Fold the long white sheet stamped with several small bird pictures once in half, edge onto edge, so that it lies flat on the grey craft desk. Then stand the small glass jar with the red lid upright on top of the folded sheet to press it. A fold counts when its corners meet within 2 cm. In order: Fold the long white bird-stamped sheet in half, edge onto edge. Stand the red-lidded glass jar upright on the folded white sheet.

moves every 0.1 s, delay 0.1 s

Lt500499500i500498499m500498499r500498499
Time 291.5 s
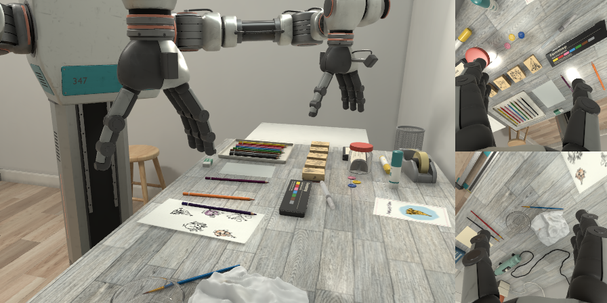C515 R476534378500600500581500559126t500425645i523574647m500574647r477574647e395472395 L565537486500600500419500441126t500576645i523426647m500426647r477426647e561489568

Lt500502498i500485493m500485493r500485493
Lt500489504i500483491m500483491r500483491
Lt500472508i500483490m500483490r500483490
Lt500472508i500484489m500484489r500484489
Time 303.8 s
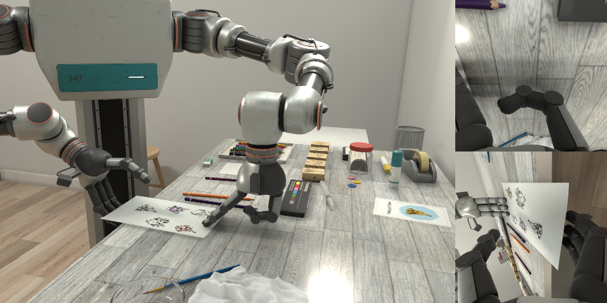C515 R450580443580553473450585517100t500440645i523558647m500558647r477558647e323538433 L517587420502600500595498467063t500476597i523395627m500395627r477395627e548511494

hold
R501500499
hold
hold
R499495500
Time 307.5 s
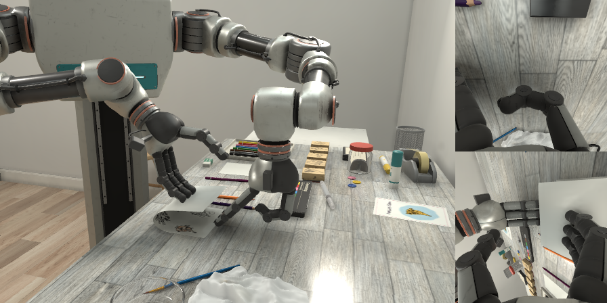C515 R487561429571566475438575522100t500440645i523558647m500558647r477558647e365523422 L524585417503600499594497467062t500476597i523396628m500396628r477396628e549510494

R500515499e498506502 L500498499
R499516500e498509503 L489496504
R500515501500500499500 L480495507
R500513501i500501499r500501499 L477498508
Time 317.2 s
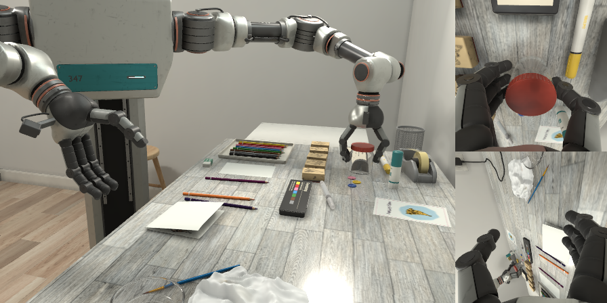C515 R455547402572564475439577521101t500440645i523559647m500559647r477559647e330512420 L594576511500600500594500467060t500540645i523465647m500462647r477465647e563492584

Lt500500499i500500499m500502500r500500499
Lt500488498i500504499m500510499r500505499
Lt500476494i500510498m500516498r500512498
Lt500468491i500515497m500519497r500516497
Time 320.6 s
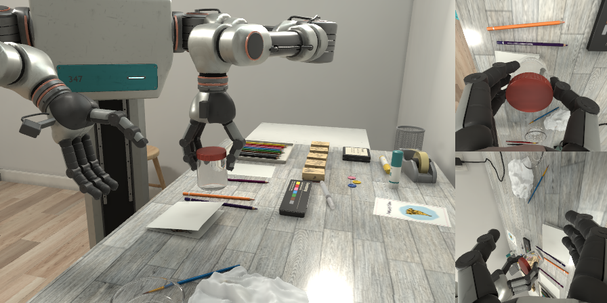C515 R455547401572564475439576521101t500440645i523559647m500559647r477559647e330512420 L491559439500600501594500467056t500536645i523475646m500462647r477467647e553498497

L476510484
L482508488
L490504493
L497501498
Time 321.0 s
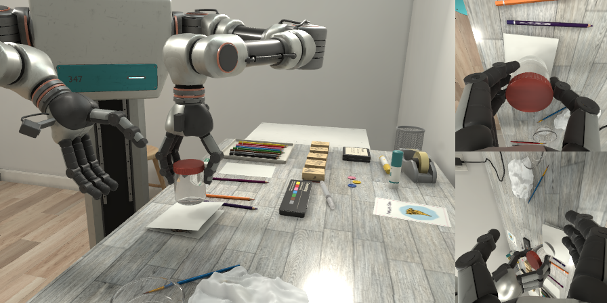C515 R455547401572564475439576521101t500440645i523559647m500559647r477559647e330512420 L481563432500600501594500467056t500536645i523475646m500462647r477467647e544501487

hold
hold
hold
L500506500
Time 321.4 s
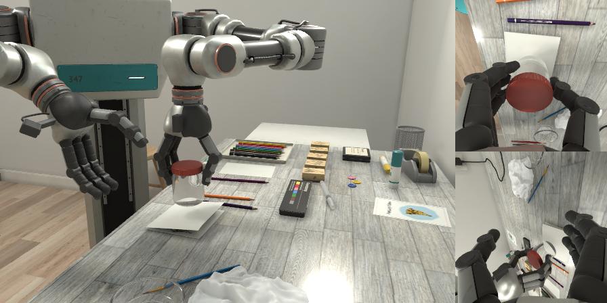C515 R455547402572564475439576521101t500440645i523559647m500559647r477559647e330512420 L481563432500600500594500467056t500536645i523475646m500462647r477467647e544501486

L499512499t500471492i500507499m500521496
L498515499
L499515499
L499513500
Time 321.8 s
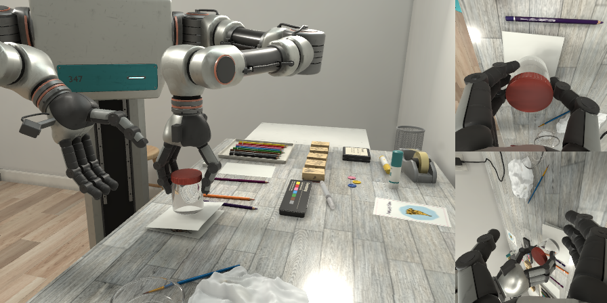C515 R455547401572564475439576521101t500440645i523559647m500559647r477559647e330512420 L481569432500600501594500467056t500536645i523475646m500462647r477467647e543504486

L499511501
L500510500
L500508500
L500504500
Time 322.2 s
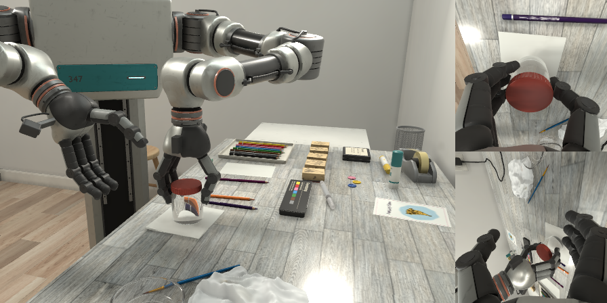C515 R455547402572564475439576521101t500440645i523559647m500559647r477559647e330512420 L480573432500600500594500467056t500536645i523475646m500462647r477468647e543506486

hold
R500500499
hold
Lt500478495i500505499m500515498r500514497
Lt500492499i500502500m500505500r500505499
Lt500501500i500499500m500499500r500499500
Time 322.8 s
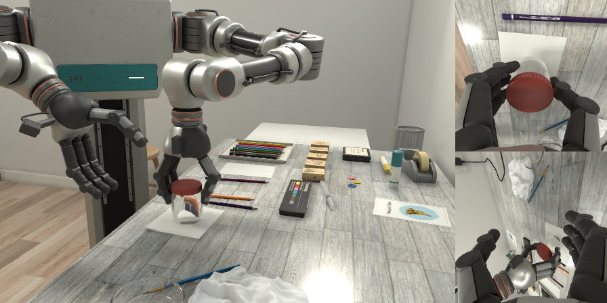C515 R455547402572564475439577521101t500440645i523559647m500559647r477559647e330512420 L480573432499600500594501467057t500536645i523475646m500462647r477467647e543507486

Lt500501500m500499500r500499500
Lt500501500i500498500m500498500r500498500
Lt500501500i500497500m500498500r500498500
Lt500505500i500492500m500494500r500493500
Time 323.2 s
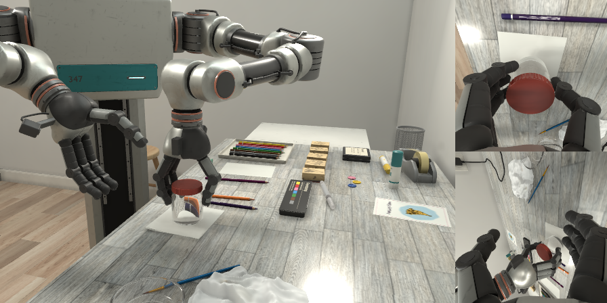C515 R455547401572564475439576521101t500440645i523559647m500559647r477559647e330512420 L480574432500600500594500467061t500539645i523473646m500460647r477465647e543507486

Lt500512500i500480500m500490500r500488500
Lt500514500i500479500m500487500r500486500
Lt500509500i500485500m500492500
Lm500498500
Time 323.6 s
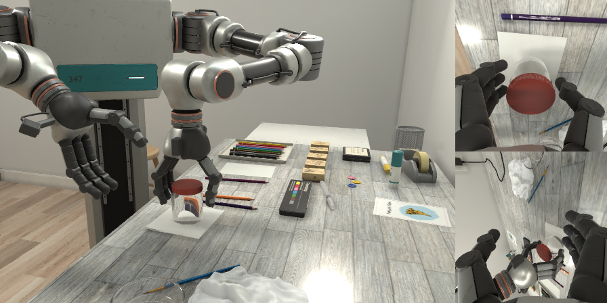C515 R455547401572564475439577521101t500440645i523559647m500559647r477559647e330512420 L480574432500600500594500467083t500550645i523454647m500449647r477453647e543507486

Lm500502500
L500498500
L500488500
L500476500e502484499
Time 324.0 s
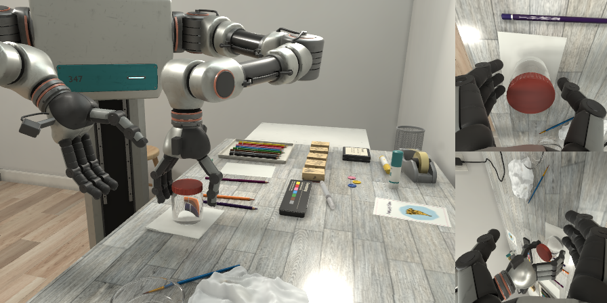C515 R455547401572564475439576521101t500440645i523559647m500559647r477559647e330512420 L480573432500600500594500467084t500551645i523450646m500449647r477450647e543507486

L500466500
L500460500
L500457500
L500458500
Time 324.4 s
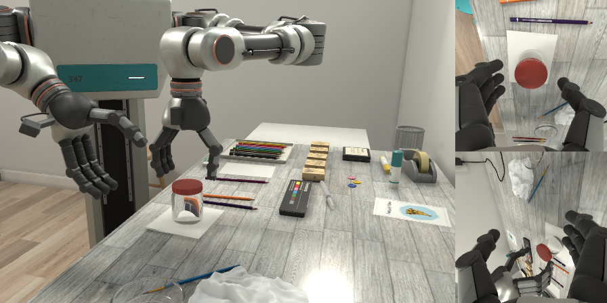C515 R455547401572564475439577521101t500440645i523559647m500559647r477559647e330512420 L481557432500600500594500467084t500552645i523450646m500450647r477450647e544499486

L500464500
L500471499
L500484499
hold
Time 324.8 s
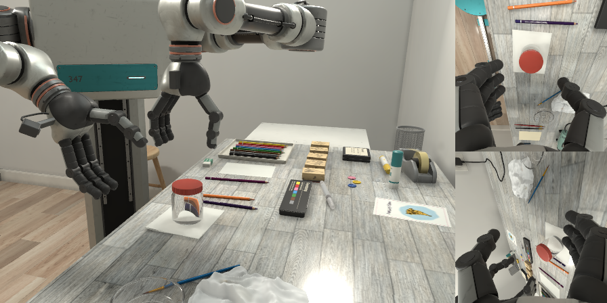C515 R455547401572564475439577521101t500440645i523559647m500559647r477559647e330512420 L480543432500600500594500467084t500552645i523450646m500450647r477450647e544491486

L500500500
hold
hold
hold
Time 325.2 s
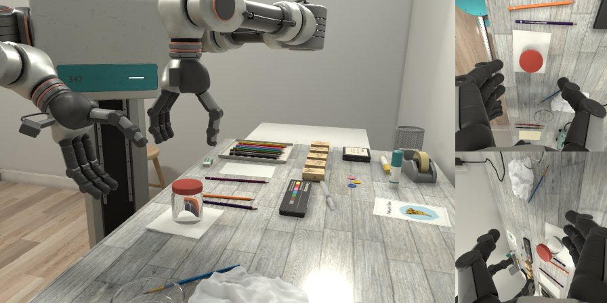C515 R455547401572564475439576521101t500440645i523559647m500559647r477559647e330512420 L480542432500600500594500467084t500552645i523450646m500450647r477450647e543491485

hold
hold
hold
hold
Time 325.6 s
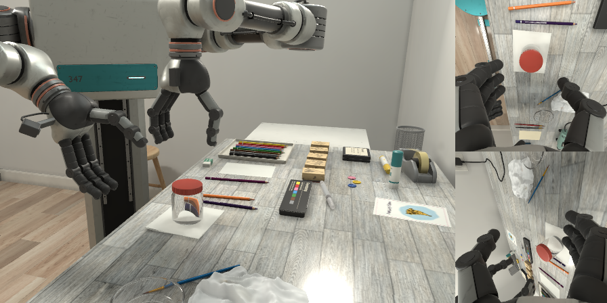C515 R455547401572564475439576521101t500440645i523559647m500559647r477559647e330512420 L480542432500600500594500467084t500552645i523450646m500450647r477450647e543491485

done
